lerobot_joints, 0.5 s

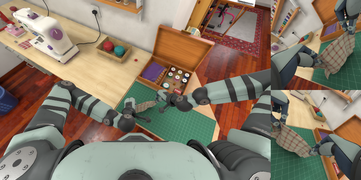R joints 111 48 31 141 10 45 -45, 362 -125 873, -5 24 -97, 97 25 1, 0, tips 13 31 107, 14 42 105, 6 41 107, -9 36 47. L joints 66 21 62 136 -20 107 -70, 332 5 870, 19 -17 -97, -98 -15 -16, 0, tips 13 -32 106, 22 -40 105, 5 -40 106, -8 -36 47. Torso joints 752. Base. Head 0 62. Camera 118 -1 1466, 47 0 -88, 0 -100 0
{"right_j1.pos": 111.1, "right_j2.pos": 47.9, "right_j3.pos": 31.2, "right_j4.pos": 140.7, "right_j5.pos": 10.1, "right_j6.pos": 44.7, "right_j7.pos": -44.5, "right_grip.pos": 0, "right_thumb_x.pos": 13.4, "right_thumb_y.pos": 30.9, "right_thumb_z.pos": 106.6, "right_index_x.pos": 14.5, "right_index_y.pos": 42.5, "right_index_z.pos": 105.4, "right_middle_x.pos": 5.6, "right_middle_y.pos": 40.9, "right_middle_z.pos": 106.7, "right_ring_x.pos": -8.8, "right_ring_y.pos": 36.1, "right_ring_z.pos": 46.7, "left_j1.pos": 66.3, "left_j2.pos": 21.1, "left_j3.pos": 62.0, "left_j4.pos": 135.8, "left_j5.pos": -20.4, "left_j6.pos": 107.4, "left_j7.pos": -70.2, "left_grip.pos": 0, "left_thumb_x.pos": 13.3, "left_thumb_y.pos": -32.5, "left_thumb_z.pos": 105.6, "left_index_x.pos": 22.3, "left_index_y.pos": -39.9, "left_index_z.pos": 104.8, "left_middle_x.pos": 4.5, "left_middle_y.pos": -40.3, "left_middle_z.pos": 106.4, "left_ring_x.pos": -8.4, "left_ring_y.pos": -36.2, "left_ring_z.pos": 46.6, "t1.pos": 752.3, "forward.pos": 0.0, "left.pos": 0.0, "turn_left.pos": 0.0, "pan.pos": -0.1, "tilt.pos": 62.1}

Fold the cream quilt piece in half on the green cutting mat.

{"right_j1.pos": 100.1, "right_j2.pos": 41.2, "right_j3.pos": 34.9, "right_j4.pos": 124.7, "right_j5.pos": 4.2, "right_j6.pos": 39.3, "right_j7.pos": -47.8, "right_grip.pos": 0, "right_thumb_x.pos": 14.7, "right_thumb_y.pos": 59.0, "right_thumb_z.pos": 96.3, "right_index_x.pos": 16.0, "right_index_y.pos": 29.6, "right_index_z.pos": 100.7, "right_middle_x.pos": 3.3, "right_middle_y.pos": 28.4, "right_middle_z.pos": 99.5, "right_ring_x.pos": -8.8, "right_ring_y.pos": 36.1, "right_ring_z.pos": 46.6, "left_j1.pos": 53.0, "left_j2.pos": 28.6, "left_j3.pos": 73.0, "left_j4.pos": 122.9, "left_j5.pos": -28.5, "left_j6.pos": 90.3, "left_j7.pos": -90.3, "left_grip.pos": 0, "left_thumb_x.pos": 14.8, "left_thumb_y.pos": -54.7, "left_thumb_z.pos": 96.7, "left_index_x.pos": 16.4, "left_index_y.pos": -30.4, "left_index_z.pos": 100.2, "left_middle_x.pos": 3.7, "left_middle_y.pos": -29.1, "left_middle_z.pos": 100.7, "left_ring_x.pos": -8.4, "left_ring_y.pos": -36.2, "left_ring_z.pos": 46.5, "t1.pos": 753.8, "forward.pos": -0.1, "left.pos": 0.0, "turn_left.pos": 0.0, "pan.pos": -0.1, "tilt.pos": 62.1}
